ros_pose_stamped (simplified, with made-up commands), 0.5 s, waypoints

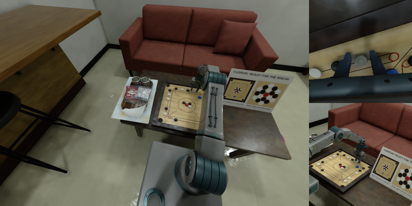R 744 -40 510, -1 0 -100, -21 -98 0, 38. Base. Camera -6 167 1265, 56 13 -82, 23 -97 0
pose: {position: {x: 0.7441, y: -0.0395, z: 0.5098}, orientation: {x: -0.994, y: 0.106, z: 0.004, w: 0.000}}
gripper: {position: 0.0380}
base: {forward: 0.0000, left: 0.0000, turn_left: 0.000}

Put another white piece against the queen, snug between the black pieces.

pose: {position: {x: 0.7385, y: -0.0367, z: 0.5149}, orientation: {x: -0.994, y: 0.106, z: 0.004, w: 0.000}}
gripper: {position: 0.0230}
base: {forward: 0.0001, left: 0.0000, turn_left: 0.000}
